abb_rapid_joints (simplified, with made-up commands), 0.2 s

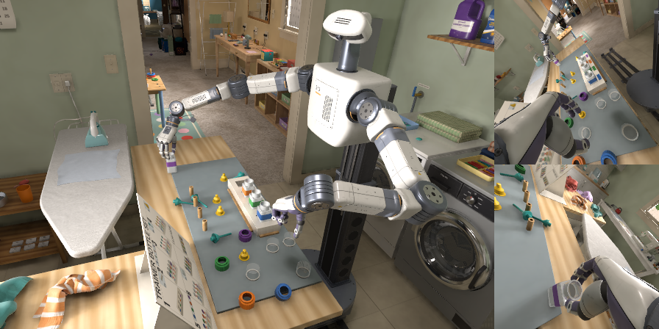R joints 72 42 -91 38 127 -51 -67, 687 -397 103, 0 -1 -100, 70 71 -1, 33, tips 15 21 125, 24 69 126, 6 69 125, -10 40 66, -21 39 60. L joints 19 65 -8 98 101 -90 -65, 450 385 227, 0 0 -100, -17 99 0, 50, tips 15 -14 125, 24 -79 126, 6 -79 126, -10 -40 66, -21 -39 59. Torso joints 832. Base. Camera 850 1027 866, -32 -80 -50, -94 35 4
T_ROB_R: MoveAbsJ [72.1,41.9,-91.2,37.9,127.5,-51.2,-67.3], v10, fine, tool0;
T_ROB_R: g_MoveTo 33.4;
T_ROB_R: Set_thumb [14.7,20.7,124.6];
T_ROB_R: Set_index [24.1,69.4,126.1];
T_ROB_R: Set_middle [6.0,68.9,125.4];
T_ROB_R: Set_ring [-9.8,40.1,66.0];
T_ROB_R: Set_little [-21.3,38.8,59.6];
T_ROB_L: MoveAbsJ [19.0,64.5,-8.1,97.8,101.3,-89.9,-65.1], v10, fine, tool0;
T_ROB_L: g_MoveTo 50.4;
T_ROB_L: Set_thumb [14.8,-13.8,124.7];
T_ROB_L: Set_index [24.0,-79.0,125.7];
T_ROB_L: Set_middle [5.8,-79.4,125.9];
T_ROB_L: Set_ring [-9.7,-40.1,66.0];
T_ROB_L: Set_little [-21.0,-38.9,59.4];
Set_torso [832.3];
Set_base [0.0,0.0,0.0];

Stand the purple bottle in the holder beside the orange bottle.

T_ROB_R: MoveAbsJ [72.0,41.9,-91.2,37.8,127.5,-51.2,-67.3], v10, fine, tool0;
T_ROB_R: g_MoveTo 19.2;
T_ROB_R: Set_thumb [14.8,19.7,124.5];
T_ROB_R: Set_index [23.9,69.3,125.9];
T_ROB_R: Set_middle [6.0,66.9,125.4];
T_ROB_R: Set_little [-20.7,38.9,59.0];
T_ROB_L: g_MoveTo 50.7;
T_ROB_L: Set_thumb [14.9,-13.1,124.7];
T_ROB_L: Set_index [24.0,-78.8,125.7];
T_ROB_L: Set_middle [5.8,-80.2,125.8];
T_ROB_L: Set_ring [-9.8,-40.9,65.4];
T_ROB_L: Set_little [-20.7,-38.9,59.4];
